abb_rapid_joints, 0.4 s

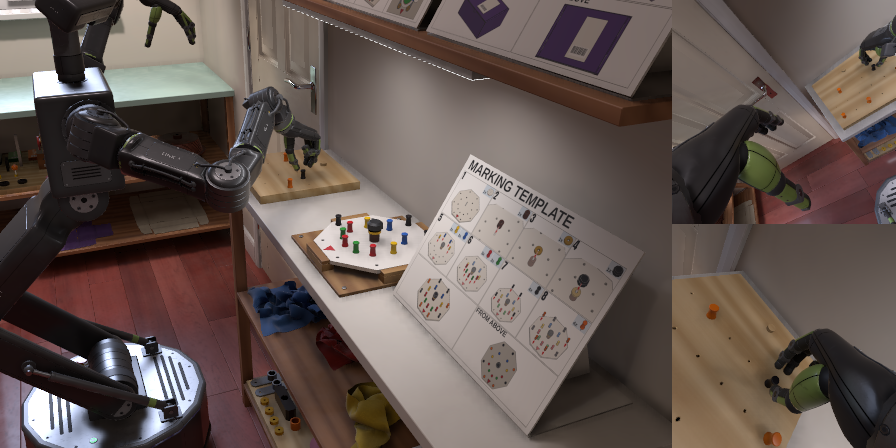R joints 69 41 -57 106 54 -79 37, 546 -135 63, 7 2 -100, 94 33 8, 21, tips 15 29 124, 24 65 125, 6 65 125, -10 40 66, -21 39 60. L joints 147 51 -79 119 114 -106 73, 288 176 343, 0 0 -100, -100 0 0, 96, tips 15 12 123, 21 -106 124, 4 -106 125, -13 -107 122, -28 -104 102. Torso joints 326. Base. Camera -25 -1737 685, 35 84 -42, 92 -38 0
T_ROB_R: MoveAbsJ [69.2,40.5,-57.4,106.1,53.6,-78.9,37.1], vmax, fine, tool0;
T_ROB_R: g_MoveTo 21.4;
T_ROB_R: Set_thumb [15.1,28.8,124.4];
T_ROB_R: Set_index [23.7,65.3,125.3];
T_ROB_R: Set_middle [6.0,65.0,125.1];
T_ROB_R: Set_ring [-10.1,39.9,66.0];
T_ROB_R: Set_little [-21.3,39.0,59.6];
T_ROB_L: MoveAbsJ [146.5,50.6,-78.9,118.6,114.2,-106.2,72.8], vmax, fine, tool0;
T_ROB_L: g_MoveTo 96.0;
T_ROB_L: Set_thumb [15.0,12.0,123.1];
T_ROB_L: Set_index [21.1,-105.6,124.2];
T_ROB_L: Set_middle [4.0,-106.2,125.3];
T_ROB_L: Set_ring [-12.6,-106.9,121.5];
T_ROB_L: Set_little [-28.1,-104.4,102.2];
Set_torso [326.3];
Set_base [0.0,0.0,0.0];

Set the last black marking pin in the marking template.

T_ROB_R: MoveAbsJ [66.7,41.0,-58.1,106.2,51.6,-76.6,37.2], vmax, fine, tool0;
T_ROB_R: g_MoveTo 5.4;
T_ROB_R: Set_thumb [15.2,37.0,124.4];
T_ROB_R: Set_index [23.8,56.4,125.4];
T_ROB_R: Set_middle [6.0,56.1,125.1];
T_ROB_R: Set_ring [-10.2,40.1,65.7];
T_ROB_R: Set_little [-21.0,38.9,59.6];
